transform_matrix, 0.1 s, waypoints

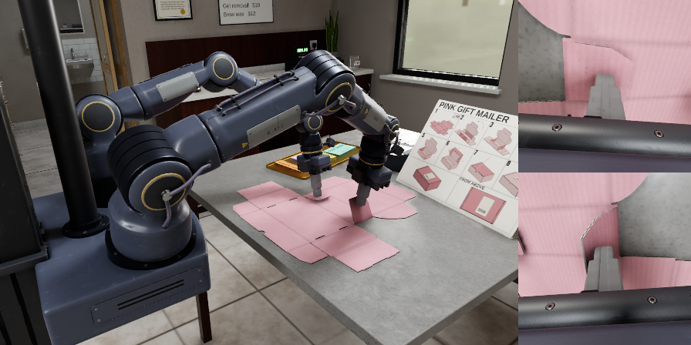R 645 -102 62, 0 20 -98, 1 -98 -20, 0. L 645 79 21, 0 -21 -98, 1 -98 21, 0. Base. Camera -94 -783 545, 48 79 -37, 84 -53 -4
right matrix: 1.000 0.011 -0.002 0.645 0.012 -0.979 0.204 -0.102 0.000 -0.204 -0.979 0.062; gripper: 0.000
left matrix: 1.000 0.015 0.001 0.645 0.015 -0.978 -0.210 0.079 -0.002 0.210 -0.978 0.021; gripper: 0.000
base: 0.000 0.000 0.000

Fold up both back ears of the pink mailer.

right matrix: 1.000 0.012 -0.001 0.646 0.012 -0.980 0.198 -0.069 0.001 -0.198 -0.980 0.027
left matrix: 1.000 0.014 0.005 0.644 0.015 -0.979 -0.201 0.080 0.002 0.201 -0.980 0.018
